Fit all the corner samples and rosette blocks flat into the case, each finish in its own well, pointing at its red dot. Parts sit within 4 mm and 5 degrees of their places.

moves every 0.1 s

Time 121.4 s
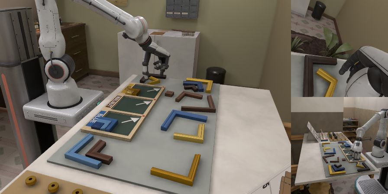C525 R515607545501600500578499562054t521515677i521618678m509562605r486557594l469555584e397501516

hold
hold
R499504499
R499509499
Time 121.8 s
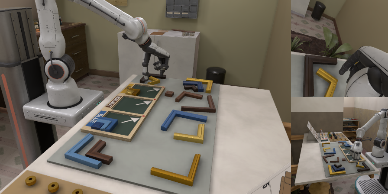C525 R514609545502600500578499562054t521515677i521618678m509562605r486557594l469555584e397501516

R499509499
R500507500
R500505500
R500504500
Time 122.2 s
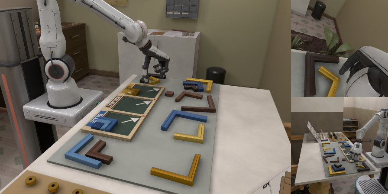C525 R515612545501600500578499562054t521515677i521618678m509562605r486557594l469555584e399501516

R500504500
R500505500
R500507500t500501500
R500509500t500506500i500497500
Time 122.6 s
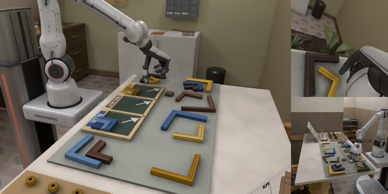C525 R515612545501600499578500562056t521513676i521618678m509562605r486557594l469555584e400501516

R499510500t500507500i500495500
Rt500506500i500495500
Rt500506500i500495500
R499509501503499498500i500496500
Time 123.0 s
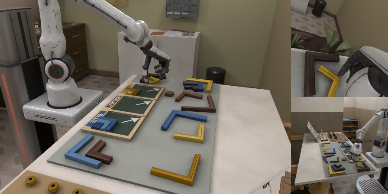C525 R515613545500600498579502562052t522514676i521612678m509562605r486557594l469555584e401501516

Rt499506500
hold
Rt500507501
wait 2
Rt500506500i501496500
Rt500513499i501490499m500500496r500500496l501501497
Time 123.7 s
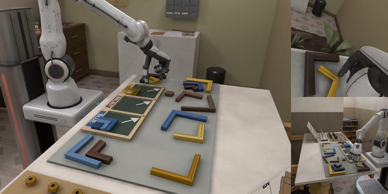C525 R515613545499600498579502561050t522514676i521609678m509562605r486557594l469555584e401501516

Rt500520499i501484498m500499495l501501496
Rt500523498i501485497m500500495r500500496
Rt500517499i500493499m500500495r500500496l501501497
R499508501t500511500i500500501m500500496r500500496l501501497
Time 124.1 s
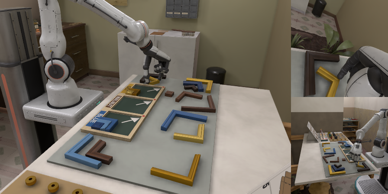C525 R515613545500600498579501562042t520518676i522601677m509562599r486557589l470557580e401501516

R497508500m500500496r500501496l500501497
Rt502507500i500499500m500500496r500501496l500500497
Rt502505501i500500499m500501497l500500498
Ri500501500m500501500r499501500l501500500
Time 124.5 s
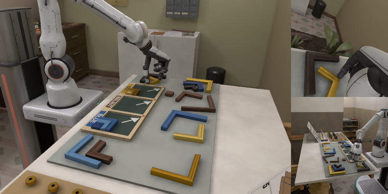C525 R515613545501600499578500562042t519519676i521603677m509562593r486558584l470557576e401501516

Rt502503500m500500503r499501502l500500502
R498508501i500501500m500499504r500500502l501499502
R498504500t502500500i500504500m500499505r500500503l500499502
R499500499t502497501i500510501m500500507r500501504l501498504
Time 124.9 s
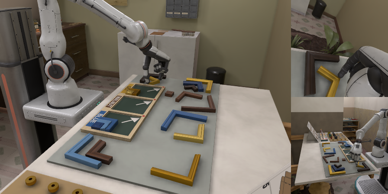C525 R515612545501600499578500562043t520520676i521607678m509562599r486558587l470557578e400501516

R499500499t501494501i500513501m500500507r499501505l501498504
Rt501494501i500510500m500500505r500500503l501498504
Rt501495500r500500503l500500503
Rt501495500r500499502
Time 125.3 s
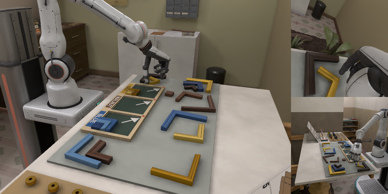C525 R515612545501600500578499562053t521516677i521618678m509562605r486558592l470555584e400501516

Rr500499502
Rt500495500
Rr500499501
R499499499
R499498499t499496500
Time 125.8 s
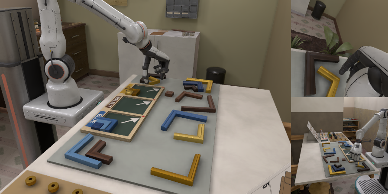C525 R515612545501600500578499562055t522514677i521619678m509562605r486557594l470555584e400501516

R500494499
R500489499t499499500i500499500
R499486499t499504500i500497500
R499488500t500510500i501492500m500500497r500501497l500501498
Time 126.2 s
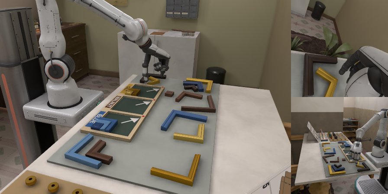C525 R515608544502600501578498562056t521513677i521618678m509562605r486557594l470555584e398501516

R498493500t500502500i500501500m500500501r500501500l500500501
R497498499t500499500i500503500r500500501
R497501499501500500500
R498502499i500501500l501500500
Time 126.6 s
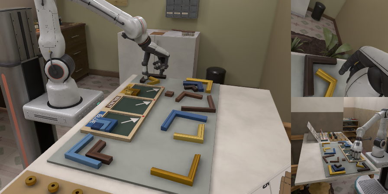C525 R514607544502600501578498562053t521515677i521618678m509562606r486557594l469555585e396501516

hold
hold
R500504500499500500500
R501508500
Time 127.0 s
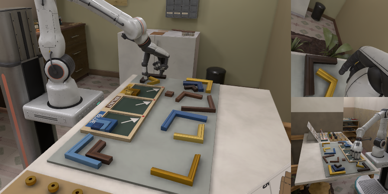C525 R514608544502600501578498562053t521515677i521618678m509562606r486557594l470555585e397501516

R501509500
R500508500
R499506500
R499504500
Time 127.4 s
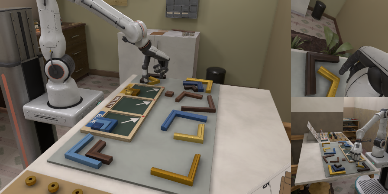C525 R514612545501600500578499562053t521515677i521618678m509562606r486557594l470555585e399501516

R500503500500500500500
R501504500
R501505500
R500505500
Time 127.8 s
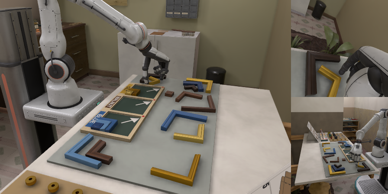C525 R515613545501600500578499562053t521515677i521618678m509562606r486557594l470555585e401501516

hold
R499501499
Rt500502500i500497500
Rt500505500i500495500
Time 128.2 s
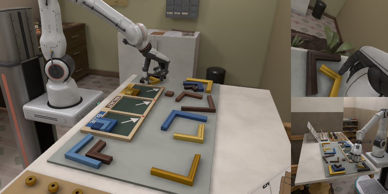C525 R515615545501600500578499562050t522517677i521616678m509562606r486557594l470555585e401501516

R500501499i500495500
Rt500504500i500495500
Rm500500499r500500499
Rt500510499i501490499m500500496r500500496l500501497
Rt500517498i501484498m500499495l501500496
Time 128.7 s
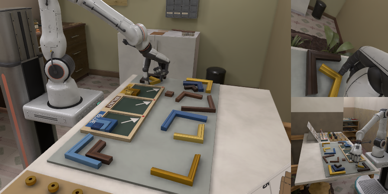C525 R515615545501600500578499562046t522520677i521613678m509562604r486557593l470556584e401501516

Rt500518498i501483498m500500495r500500496l501501496
R499499499t501520498i502481498m500500495r500500496l501501496
R498499498m500500495r500500496
R497499498m500500496r500501496l500501497
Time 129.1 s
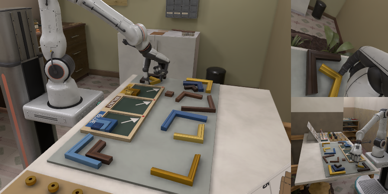C525 R514615545501600500578499562045t522521677i522612678m509561598r486557587l470557578e401501516

Rt501518498i501482498m500500496r500501496l500501497
Rt501517498i501483498m500500496r500501496l500501497
Rt501516498i501484498m500500496r499501496l500501497
Rt501515498m500501496r499501497l500501497
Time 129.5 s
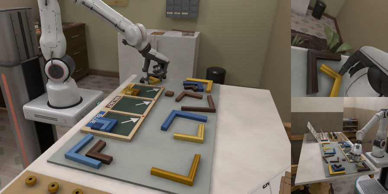C525 R514615545501600500578499562045t522521677i521612678m509561592r486558582l470558575e400501516

Ri501485498r499501497
R500497499m500502498r500502498
R500493499t501515498l500501499
R499484499r500502499
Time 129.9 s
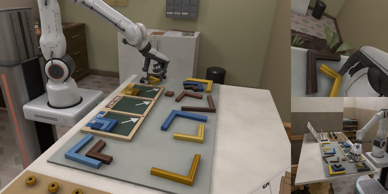C525 R514614544501600500578499562046t522521677i521612678m509563589r486560580l469559572e400501516

R499476499500499500500
R498473497
R496477492500497501500
R492484479500491501500
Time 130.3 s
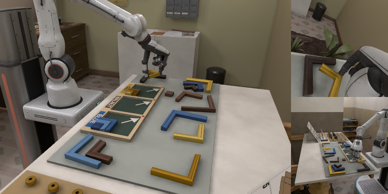C525 R513603543501600500577499564046t522521677i521612678m509564589r486561579l469560572e395501516

R486493466500486501500
R481498455500482500500
R479499448500479501500
R478501446500478502500
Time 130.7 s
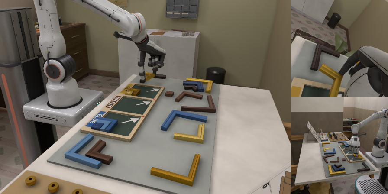C525 R507601528503600500561498579046t522521677i521612678m509564589r486561579l469560572e396501517

R478503447500479502500
R483505458500484502500
R489508473499489502500
R494510486498493502500
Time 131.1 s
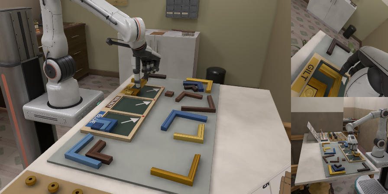C525 R499603507503600501536498593046t522521677i521612678m509564589r486561579l469560572e404501514

R497510494
R499507498
R499504500
hold
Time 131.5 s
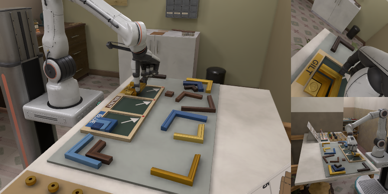C525 R498607505501600500533500594046t522521677i521612678m509564589r486561579l469560572e406501513

hold
hold
R500504500499500501500
R501508501
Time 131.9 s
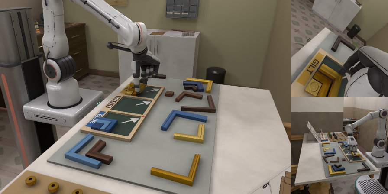C525 R498608506500600499533501594046t522521677i521612678m509564589r486561579l469560572e406501513

R501510502499500501500
R500510501
R499508500499500500500
R499504500
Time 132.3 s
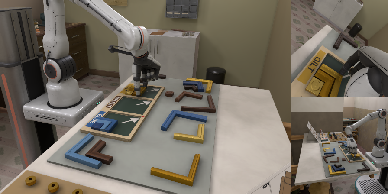C525 R498612506499600498533502594046t522521677i521612678m509564589r486561579l469560572e408501512

R498501499
R497500498t500511499i501489499
R496500497t500504500i500496500
R497500497t500499500i500501500
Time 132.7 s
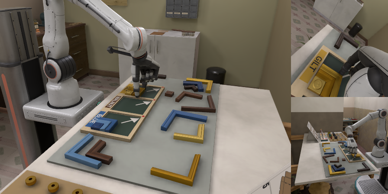C525 R497612505500600498533502594047t522520677i521613678m509564589r486561579l469560572e408501513

Rt500499500i500501500
R499500499499500501500t500498500i500501500
Rt500497500i500501500
Rt500494500i500504500m500499503r500499502l500499502
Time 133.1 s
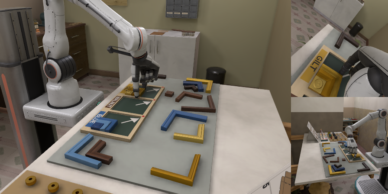C525 R497613505499600497533504594051t522518677i521616678m509564589r486561579l469560572e408501513

Rt500496500i501504500m500499508l501496504
Rm500497510r500497509l500498504
R499499500i501500500m500499510r500498506l501498507
R499497500i500499500m500500508
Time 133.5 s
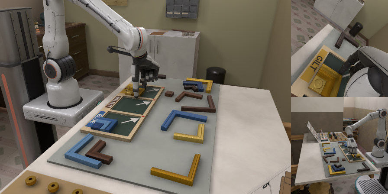C525 R497612505499600497533504594054t522514677i522619678m509561601r486558587l469556579e408501513

R499494500r500500503l501500503
R500487500l501500502
R500480500t500503500i500497500m500500502r500499506l501499504
R502477500500501500500t500508500i500492500
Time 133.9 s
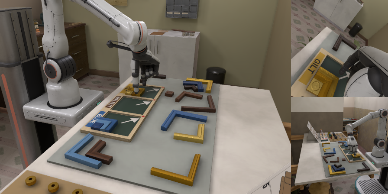C525 R497607505499600497533504594054t522515677i522618678m509562605r486557590l470556582e405501514

R506479500t500512500i500488500
R515487501500501500500t500511500i500488500
R525494501501502500500t500510500i500488500
R534500502502503499500t500508500i500495500
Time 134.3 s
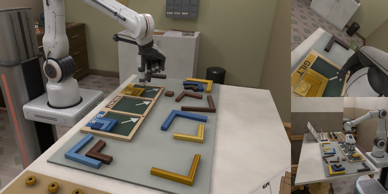C525 R504601505499600497535503593033t522528677i522603678m509562606r486557593l470555584e408501513

R540504503502504498500t500503500i500496500
R542509502501504498500t500503500
R542511502501504498500t500503499i500495499m500500499
R536511502501504498500t500502500i500499500
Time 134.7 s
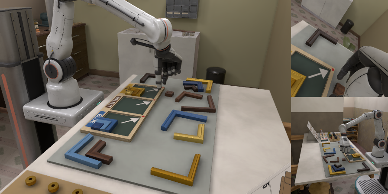C525 R524605507499600499541501591025t522534676i522598678m509562605r486557593l470555584e423504508

R529509502501503498500t500504499i500496499
R518505501t500509499i500492499m500500496r500501496l500501497
R508502500t500499500i500501500m499500501r500500501l501500500
R502500500500501498500i499504501r500500501l500500501
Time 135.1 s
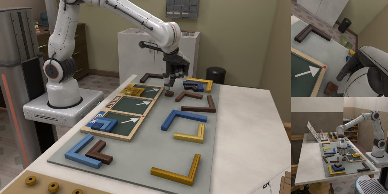C525 R531607507500600500543500590020t522537676i522596677m509561604r486557593l470556584e430507506

hold
hold
hold
R498505499500500499500
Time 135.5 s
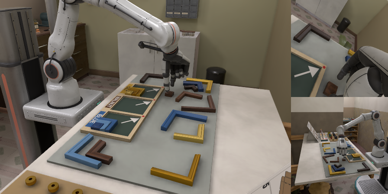C525 R532607507501600500544499590025t522534676i521599678m508561606r486557594l469555585e430506506

R498510499
R498512500
R499511500500499499500
R499510500
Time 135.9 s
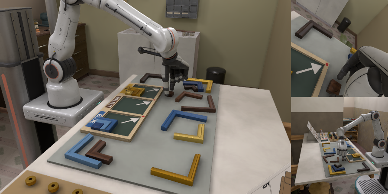C525 R531613507502600500543499590025t522534676i521599678m508561606r486557594l469555585e431507506

R499507500t500503500i500497500
R499504500t500505500i500495500
R499502500i500495500
Rt500504500i500494500
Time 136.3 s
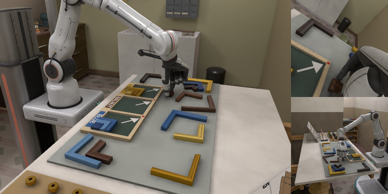C525 R531615507502600500543499590019t522538676i522596678m508561606r486557594l469555585e432507505

Rt500503500i500494500
Rt500503500
Rt500503499i500495498m500500499
Rt500510498i501489497m500500496r500501497l501501497
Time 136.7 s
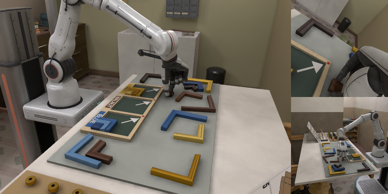C525 R531615507502600500543499590017t522539677i522592678m509561605r486557593l470556585e432507505

R499497499t501517496i502483495m500499495r500500496l501501496
R499494499t501518495m500500495r500500496
R499486500t501519495i502483495m500500495r500500496l501501496
R498479500m500500495r500500496
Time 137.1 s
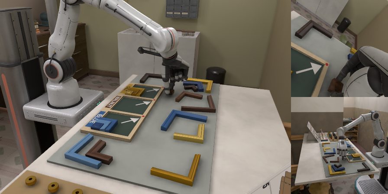C525 R531611507502600500543499590015t521540676i522591678m509562598r486557588l470557579e431507506

R496475498m500500496r500500496l501501497
R492475495t502518495m500500496r500501496l500500497
R481480487500499500500m500500496r499501496l500500497
R469487479501498500500m500500496r499501496l500501497
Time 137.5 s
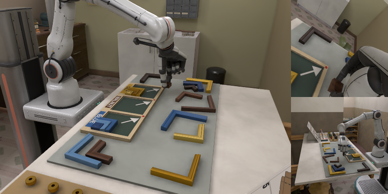C525 R526602503503600500542499591015t521540676i521591678m509562593r486558583l470558575e425505507

R457494472501497501500i503482495m500501496r499501497l500501497
R449498467500497501500
R446499464500496501500m500502498r500502498l500501498
R446500464500496502500
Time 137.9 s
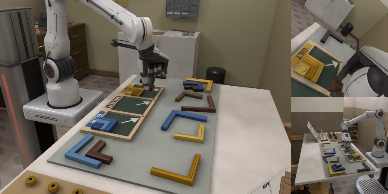C525 R507600491504600501538498592015t522540676i522591678m509563590r486559581l469559573e413502508

R445501463500496503500
R446501464499496503500r499502499
R448501465499496503500
R453503469500497503500
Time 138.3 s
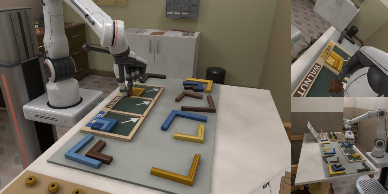C525 R481601473504600501533498594016t522540676i522591678m509564589r485561579l469560572e407501510

R464507476500497502500
R476510485
R488512492499499503500
R496511497
